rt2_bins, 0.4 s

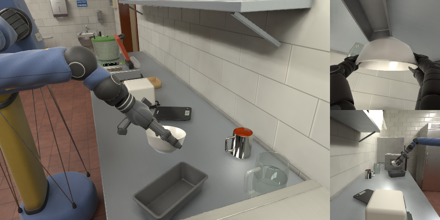R 603 -923 215, 64 2 -77, -17 98 -11, 114, tips 0 -66 177, 15 66 178, -15 74 179. Camera 401 -1579 639, 27 86 -43, 95 -31 -4

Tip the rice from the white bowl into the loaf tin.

0 122 86 112 105 153 173 90 128 128 128 128 128 128 128 128 128
